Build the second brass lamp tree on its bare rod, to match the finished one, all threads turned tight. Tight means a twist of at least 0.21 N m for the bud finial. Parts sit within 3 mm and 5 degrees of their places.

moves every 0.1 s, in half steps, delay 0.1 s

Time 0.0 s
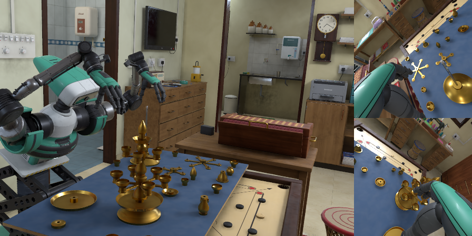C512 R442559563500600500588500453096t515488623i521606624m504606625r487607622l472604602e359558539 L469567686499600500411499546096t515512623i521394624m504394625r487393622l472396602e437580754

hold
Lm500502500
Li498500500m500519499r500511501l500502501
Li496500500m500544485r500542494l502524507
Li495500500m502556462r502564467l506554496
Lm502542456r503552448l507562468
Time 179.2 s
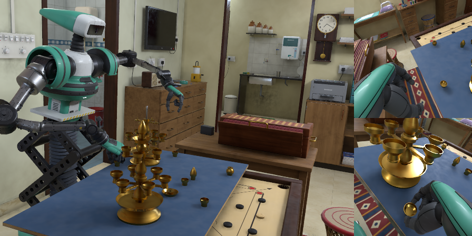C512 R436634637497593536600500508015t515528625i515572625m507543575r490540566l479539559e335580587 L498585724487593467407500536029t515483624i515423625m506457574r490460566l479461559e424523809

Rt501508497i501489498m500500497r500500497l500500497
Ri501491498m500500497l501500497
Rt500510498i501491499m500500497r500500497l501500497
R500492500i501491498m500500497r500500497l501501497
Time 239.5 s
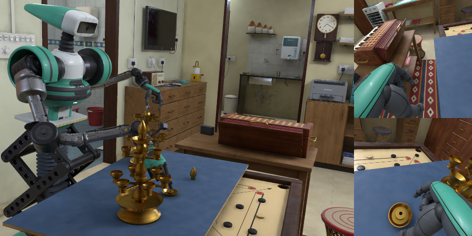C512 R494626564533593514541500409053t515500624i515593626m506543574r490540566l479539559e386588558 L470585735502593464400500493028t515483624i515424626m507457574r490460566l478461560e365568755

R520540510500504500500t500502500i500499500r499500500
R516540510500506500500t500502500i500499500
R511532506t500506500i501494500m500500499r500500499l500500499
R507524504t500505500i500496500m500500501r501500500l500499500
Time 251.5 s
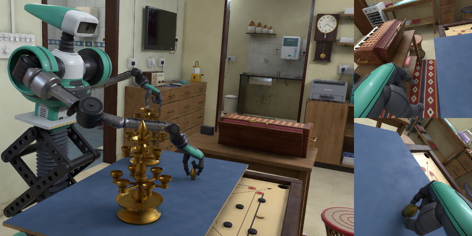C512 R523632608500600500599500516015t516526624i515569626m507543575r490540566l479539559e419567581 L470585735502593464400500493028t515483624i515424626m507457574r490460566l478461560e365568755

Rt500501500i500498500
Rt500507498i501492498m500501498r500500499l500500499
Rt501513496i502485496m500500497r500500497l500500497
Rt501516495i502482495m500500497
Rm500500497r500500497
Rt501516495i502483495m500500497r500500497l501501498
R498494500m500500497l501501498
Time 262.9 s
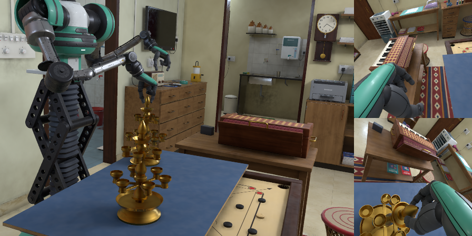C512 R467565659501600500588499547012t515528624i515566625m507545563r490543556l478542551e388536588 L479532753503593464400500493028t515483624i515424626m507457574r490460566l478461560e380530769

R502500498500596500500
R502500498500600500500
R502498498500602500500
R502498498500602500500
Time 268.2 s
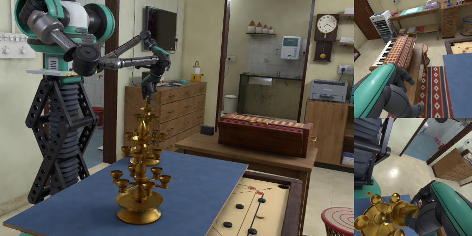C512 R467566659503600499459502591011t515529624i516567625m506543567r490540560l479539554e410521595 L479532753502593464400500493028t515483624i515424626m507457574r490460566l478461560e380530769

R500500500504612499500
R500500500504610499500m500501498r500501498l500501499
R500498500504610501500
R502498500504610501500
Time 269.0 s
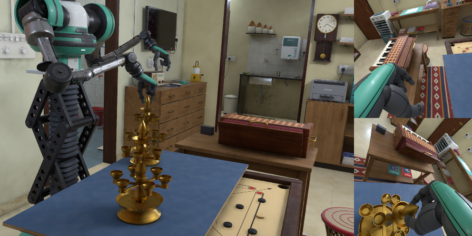C512 R467566659502600500590498544012t516529624i516567625m506545563r490542556l478541551e386538589 L479532753503593464400500493028t515483624i515424626m507457574r490460566l478461560e380530769

R504498501502612500500
R504498499502612500500
R502498498502612500500
R502498498502610500500t501519495i502483495r500501500
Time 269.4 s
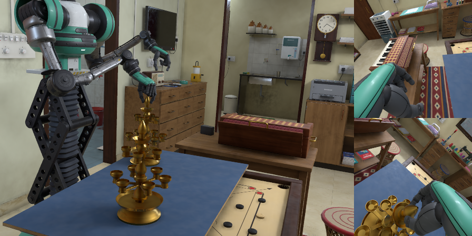C512 R467566659502600501595498468013t515527624i516565625m506545563r490542556l478541551e385544609 L479532753503593464400500493028t515483624i515424626m507457574r490460566l478461560e380530769

R500498500500584502500t501509498i501492498
R500498500498544502500t501500500i500501500r500499500
Rt501499500i500501500r500499500
Rt501499500i500502500
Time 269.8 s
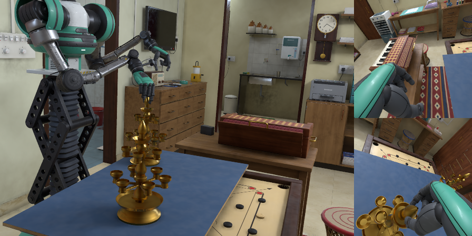C512 R467566659503600501563499422014t514526624i515566625m506545563r490543556l478541551e388543625 L479532753502593464400500493028t515483624i515424626m507457574r490460566l478461560e380530769

Rt501499500i500502500
Ri500502500
hold
Rt501500499
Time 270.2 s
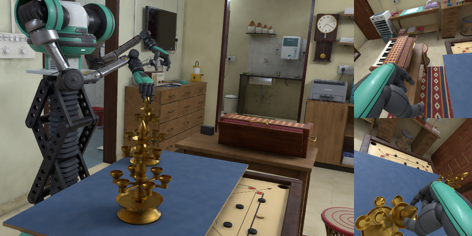C512 R467565659503600500562498422018t514524624i515568625m506545563r490542556l478541551e388543625 L479532753503593464400500493028t515483624i515424626m507457574r490460566l478461560e380530769

R500500500500472500500
R500500500500432500500
R498502498498402500500t500499500i500501500m500499502r500500502l500499501
R498500498496390499500t500499501m500499505r500500503l500500503
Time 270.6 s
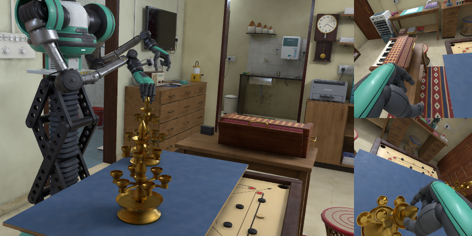C512 R467565659503600501577498436018t515524623i515569625m506545563r490542556l478541551e386544620 L479533753502593464400500493028t515483624i515424626m507457574r490460566l478461560e380530769

R498500500496388499500r500500503
R500498502498388500500i500501500m500500505r500500503l500500503
R500498502498390500500m500500505r500500504l500500503
R500498500498390500500m500500505l501498504
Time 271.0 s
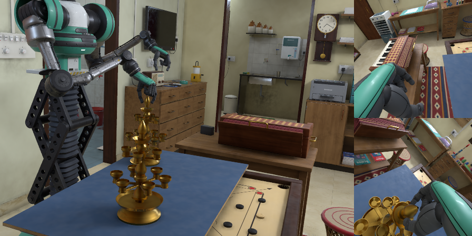C512 R467566659502600499600498507019t515523624i515570625m506544568r490542559l478541554e384543601 L479532753503593464400500493028t515483624i515424626m507457574r490460566l478461560e380530769

R498500498498390502500i500501500m500499503
R498498498498388502500m500500502r500500502l501499503
R500498498498388500500m500500502r500500502
R502498500498390500500
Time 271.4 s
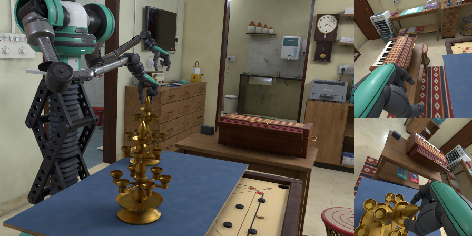C512 R467566659502600497567501574019t515523624i515571625m506543573r490542563l478539558e390535587 L479532753503593464400500493028t515483624i515424626m507457574r490460566l478461560e380530769

R502498500498390502500r500499501l500500501
R500498502498390502500r500499501
R500498502500388502500
R500498502498390502500r500499501
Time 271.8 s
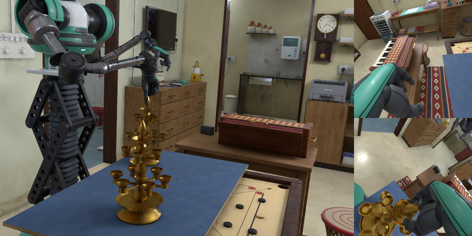C512 R467566659504600497497503600020t515523624i515571625m506543574r490541565l478539559e403525588 L479532753503593464400500493028t515483624i515424626m507457574r490460566l478461560e380530769

R500498500498390502500
R500498500496390499500
R500498500498416500500
R500498500498458500500
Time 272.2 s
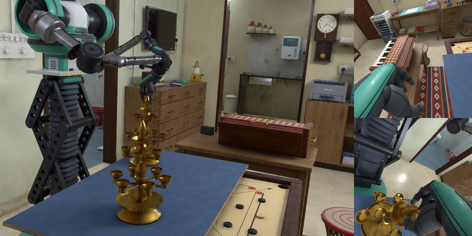C512 R467566659505600499428504569020t515523624i515571625m506543574r490540566l478539560e416515601 L479532753503593464400500493028t515483624i515424626m507457574r490460566l478461560e380530769

hold
hold
hold
hold
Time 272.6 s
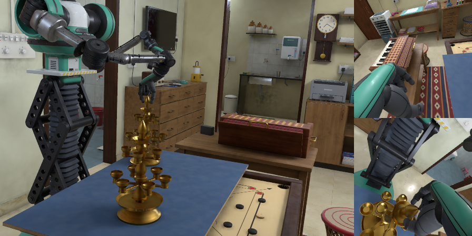C512 R467566659505600500416504555020t515523624i515571625m506543574r490540566l478539560e419513606 L479532753502593464400500493028t515483624i515424626m507457574r490460566l478461560e380530769

R500500500500504500500
R500500500500508502500
R500500498501506506500
R500498498502502511500t500503500i500497500
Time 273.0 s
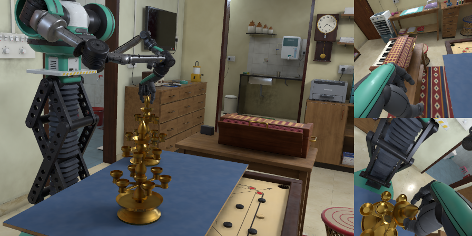C512 R467566659505600499418504557020t515523624i515571625m506543574r490540566l478539560e418513605 L479532753502593464400500493028t515483624i515424626m507457574r490460566l478461560e380530769

Rt500505500i500496500
Ri500496500
Rt500504500i500496500
Rt500504499i500495499
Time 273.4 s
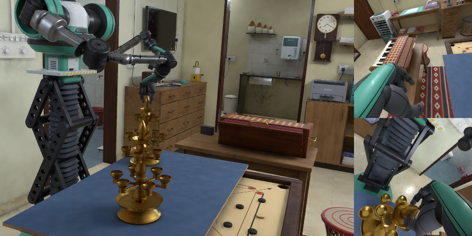C512 R467565659500600500418500557014t515527624i516568626m506543574r490540566l478539560e419512607 L479532753502593464400500493028t515483624i515424626m507457574r490460566l478461560e380530769

Rt501511497i501488497m500500497r500500497l501500498
R500500500500510500500t501514496i502486496
R500500500500548500500m500500497r500500497l501500497
R500500500500586500500t501515496i502485496m500500497r500500497l501500497
R498500500500606500500t501515496m500500497r500500497
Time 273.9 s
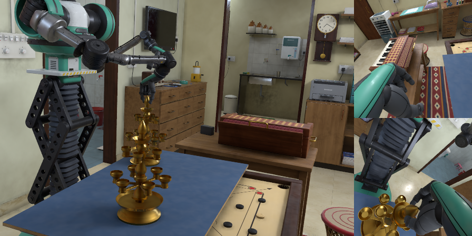C512 R467566659500600500426500567012t515528624i516567625m507544571r490540563l479539558e417514604 L479532753502593464400500493028t515483624i515424626m507457574r490460566l478461560e380530769

R500500500502608500500t501517495i501483495m500500497r500500497l500500498
R500500500502610500500t502518494i502482494m500500497r500500497l500500498
R500500500500610500500t502519494i502481494m500500497l500500498
R502500500500610500500t502518495m500500497r500501497l500501498
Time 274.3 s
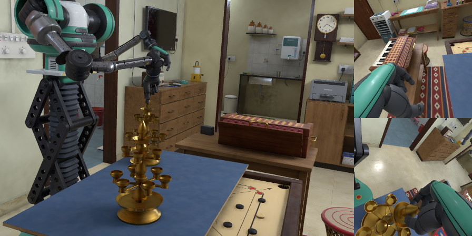C512 R467566659500600500491500600011t515529624i515567625m507544568r490540560l479540555e404525590 L479532753503593464400500493028t515483624i515424626m507457574r490460566l478461560e380530769

R502500500500610500500t502517495i503482494m500500497l500501498
R502500498502610500500t501516495i502483495
R500500498502610500500i503484495m500501498r500501499l500501499
R502500498500610500500t501515496i502484496l500501499
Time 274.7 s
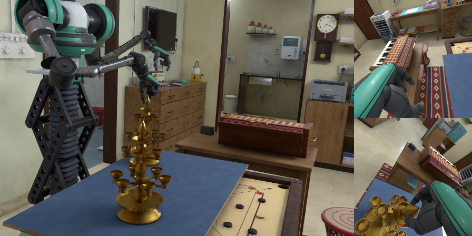C512 R467566659500600500563500578011t516529624i516566625m507544564r490541557l478541552e392532585 L479532753503593464400500493028t515483624i515424626m507457574r490460566l478461560e380530769

R502500498498610502500m500501499r500502499
R502500498498610502500i501484495
R503500497500610500500
R501500496500610500500t500514496i501486496
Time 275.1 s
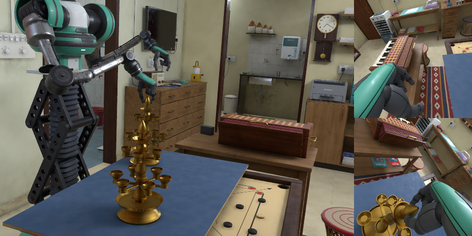C512 R467566659499600501599501513012t516528624i516566625m507545563r490542556l478542551e387540596 L479532753503593464400500493028t515483624i515424626m507457574r490460566l478461560e380530769

R501500496498612500500t500513496i502487496
R501498496498612502500i502488497r499501500
R501498496498600500500t500509498i501492498
R498498498500562500500t500503500i500498500r500500499
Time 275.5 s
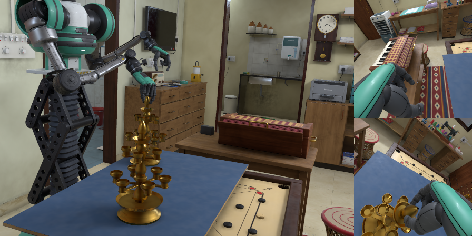C512 R467566659500600502580501439013t516527624i516566625m507545563r490543556l478542551e388543617 L479532753502593464400500493028t515483624i515424626m507457574r490460566l478461560e380530769

R498498498500524500500t501500500i499501500r501499500
Rt500499500i499502500
Rt500499500i499502500
Rt500499500i500503500
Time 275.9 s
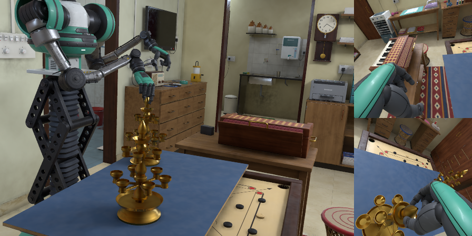C512 R467566659501600502560501420016t516525625i515567625m507545563r491542556l478542551e390542625 L479532753502593464400500493028t515483624i515424626m507457574r490460566l478461560e380530769

Rt500498500
Rt500498499
hold
Rt499499500m500499505r499500503l500499504
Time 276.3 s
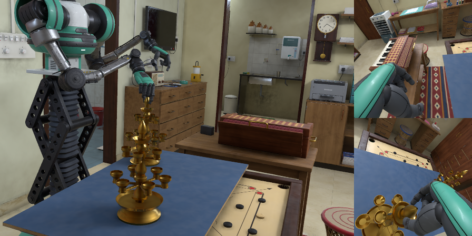C512 R467565659500600502560501420019t516523624i515570625m507545563r491542556l478542551e390542625 L479532753502593464400500493028t515483624i515424626m507457574r490460566l478461560e380530769

R500500500500490500500i500501500m500499506r499499504l500499503
R500500500500454500500m500500506r499498507l501498506
R500500500500416500500m500500506
R498500498500394500500m500500505r500499504l500500503
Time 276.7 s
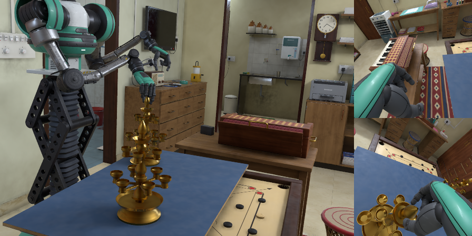C512 R467566659500600501575501434020t516522625i515571625m507544569r490540562l478540556e389542622 L479532753502593464400500493028t515483624i515424626m507457574r490460566l478461560e380530769

R498500498500388498500m500500502l500500502
R498498500502388498500m500500502r500500502l500500502
R500498500502390498500
R500498500500390500500
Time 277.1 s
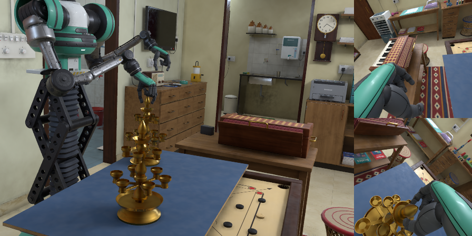C512 R467566659499600501600501504020t515522625i515571625m507544573r490540565l478539559e385543603 L479532753503593464400500493028t515483624i515424626m507457574r490460566l478461560e380530769

R500498500500390500500r500500501
R500498500502388500500
R502498498504390499500
R502498498502390498500
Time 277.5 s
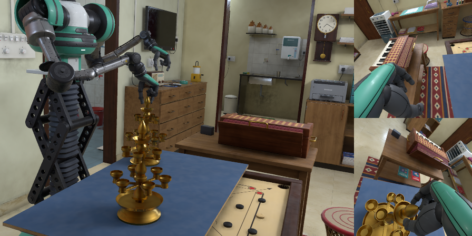C512 R467566659498600498569503572020t515522625i515571625m507544574r490540566l478539559e389536589 L479532753503593464400500493028t515483624i515424626m507457574r490460566l478461560e380530769

R500498500502390500500
R500496502502388500500
R502496500502390500500
R502498500502390500500
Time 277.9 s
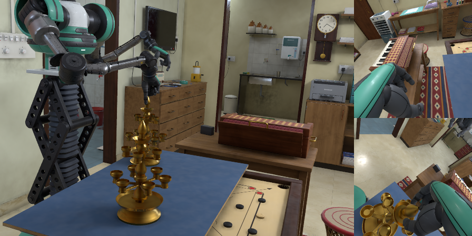C512 R467566659500600498500502600020t515522625i515571625m507544574r490540566l478539559e401527588 L479532753503593464400500493028t515483624i515424626m507457574r490460566l478461560e380530769

R500500500500390500500
R500498502500390500500
R500498502500400500500
R500498500500436502500
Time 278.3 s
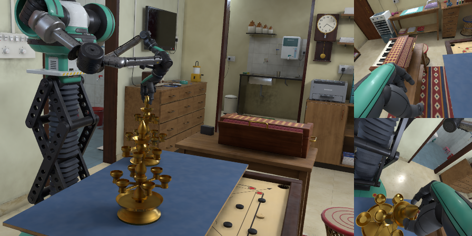C512 R467566659501600499431501572020t515522625i515571625m507544574r490540566l478539559e415517600 L479532753503593464400500493028t515483624i515424626m507457574r490460566l478461560e380530769

hold
hold
Rt500501500
R500498500t500506500i500495500
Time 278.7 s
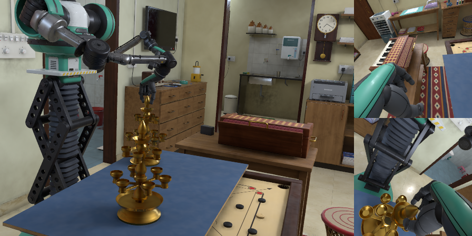C512 R467566659500600499418501558020t515522625i515571625m507544574r490540566l478539559e419513607 L479532753502593464400500493028t515483624i515424626m507457574r490460566l478461560e380530769

hold
Ri500495500
Rt500503499i500497499
Rt500510497i501490497m500500498r500501498l501500498
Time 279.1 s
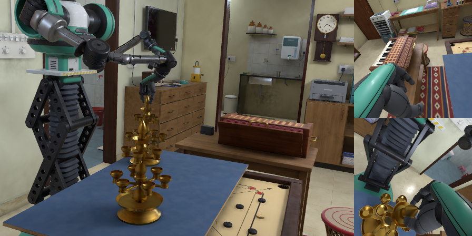C512 R467565659500600499419501558014t516527625i515568625m507544574r490540566l478539559e419513607 L479532753502593464400500493028t515483624i515424626m507457574r490460566l478461560e380530769

Rt501516495i502484495m500500497r500500497
R500500500500526500500t501517495i503483495l501500497
R500498500500566498500t501518495i503482495m500500497r500500497
R498498500500596498500t501519494i502481494m500500497r500500497l501500498
R498498500502606498500i502481494m500500497l500500498
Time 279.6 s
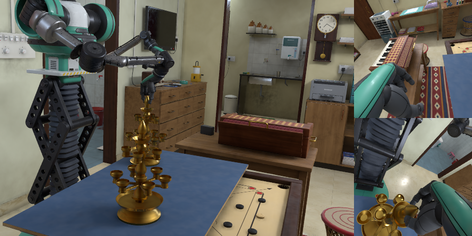C512 R467566659501600498438502579012t515528624i516566625m507544570r490540562l479539556e416516603 L479532753502593464400500493028t515483624i515424626m507457574r490460566l478461560e380530769

R500498500502592498500t502519494m500500497r500500497l500500498
R500498500502564500500t502518494i503482494m500500497l500500498
R502498500500544500500
R502498500500536500500t503517495i502483495m500500497r500501497l500501498
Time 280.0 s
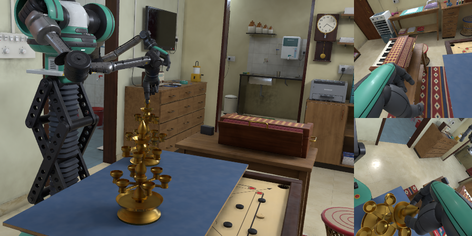C512 R467566659500600499490501599011t515528624i516566625m507544566r490540559l479539554e405525591 L479532753503593464400500493028t515483624i515424626m507457574r490460566l478461560e380530769

R500498500500536498500
R500498498500536498500
R500498500500554500500m500501499r500501499l500501499
R500500500500580500500
